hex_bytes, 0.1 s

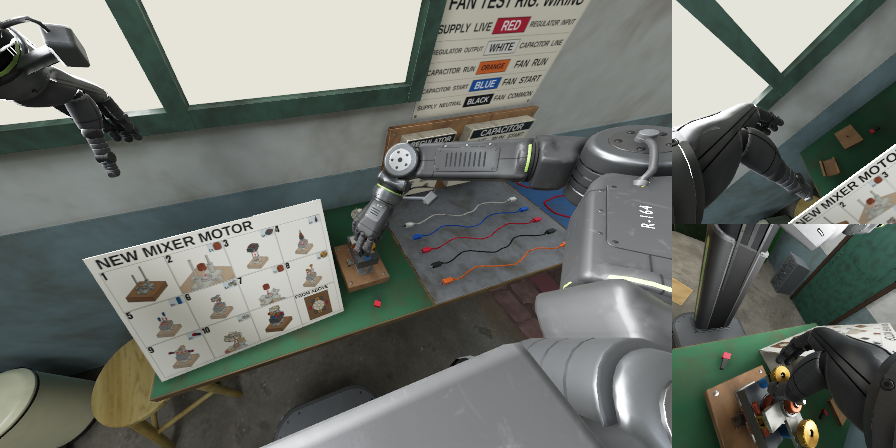R 83 433 312, 0 100 0, -67 0 -74, 30, tips 13 20 105, 20 59 105, 6 66 105, -8 34 56, -18 33 50. L -306 171 292, 0 100 0, 31 0 -95, 81, tips 13 10 103, 18 -89 104, 3 -90 105, -11 -90 102, -24 -88 86. Base. Camera 1389, 0 75 66, 100 0 0

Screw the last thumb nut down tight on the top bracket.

800800800800800800BC48017ED7FB8007DE8008047EF8008008008008008008008018077FD8008008000008008008008008008008008008008008008008008008008057FF801
